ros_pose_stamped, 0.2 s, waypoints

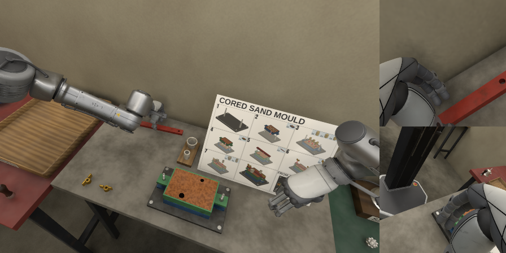R 502 -439 167, 0 0 -100, -50 87 0, 48, tips 13 19 134, 26 83 135, 7 83 135, -11 44 71. L 767 75 33, 0 0 -100, -100 -10 0, 37, tips 14 -24 134, 25 -77 135, 7 -77 135, -11 -44 72. Base. Camera 198 -219 707, 66 17 -73, 32 -94 7
right_pose: {position: {x: 0.5021, y: -0.4386, z: 0.1669}, orientation: {x: -0.259, y: 0.966, z: 0.002, w: 0.000}}
right_gripper: {position: 0.0482}
right_thumb: {thumb_x: 0.0134, thumb_y: 0.0187, thumb_z: 0.1338}
right_index: {index_x: 0.0261, index_y: 0.0832, index_z: 0.1352}
right_middle: {middle_x: 0.0069, middle_y: 0.0830, middle_z: 0.1355}
right_ring: {ring_x: -0.0108, ring_y: 0.0439, ring_z: 0.0708}
left_pose: {position: {x: 0.7666, y: 0.0752, z: 0.0331}, orientation: {x: 0.741, y: -0.671, z: 0.001, w: 0.001}}
left_gripper: {position: 0.0371}
left_thumb: {thumb_x: 0.0142, thumb_y: -0.0239, thumb_z: 0.1342}
left_index: {index_x: 0.0255, index_y: -0.0775, index_z: 0.1353}
left_middle: {middle_x: 0.0067, middle_y: -0.0769, middle_z: 0.1354}
left_ring: {ring_x: -0.0109, ring_y: -0.0436, ring_z: 0.0717}
base: {forward: 0.0000, left: 0.0000, turn_left: 0.000}

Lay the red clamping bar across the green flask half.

right_pose: {position: {x: 0.5019, y: -0.4383, z: 0.1672}, orientation: {x: -0.259, y: 0.966, z: 0.002, w: 0.000}}
right_gripper: {position: 0.0480}
right_thumb: {thumb_x: 0.0137, thumb_y: 0.0190, thumb_z: 0.1339}
right_index: {index_x: 0.0261, index_y: 0.0831, index_z: 0.1352}
right_middle: {middle_x: 0.0069, middle_y: 0.0834, middle_z: 0.1355}
right_ring: {ring_x: -0.0109, ring_y: 0.0442, ring_z: 0.0704}
left_pose: {position: {x: 0.7659, y: 0.0752, z: 0.0180}, orientation: {x: 0.741, y: -0.672, z: 0.002, w: 0.000}}
left_gripper: {position: 0.0225}
left_thumb: {thumb_x: 0.0152, thumb_y: -0.0329, thumb_z: 0.1342}
left_index: {index_x: 0.0255, index_y: -0.0695, index_z: 0.1353}
left_middle: {middle_x: 0.0067, middle_y: -0.0679, middle_z: 0.1354}
left_ring: {ring_x: -0.0109, ring_y: -0.0432, ring_z: 0.0715}
base: {forward: 0.0000, left: 0.0001, turn_left: 0.000}
